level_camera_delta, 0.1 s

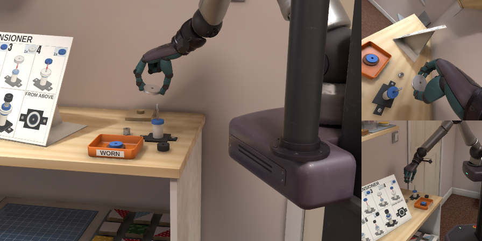R -77 331 1331, -15 97 19, -95 -20 25, 41, tips 15 18 124, 24 74 125, 7 75 125, -10 43 56, -22 42 51. Base. Camera 1266, 0 30 95, 100 0 0

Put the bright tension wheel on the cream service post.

R513513465481491483485t501512498i499495499m500494498r500500500l500500501 B500500500
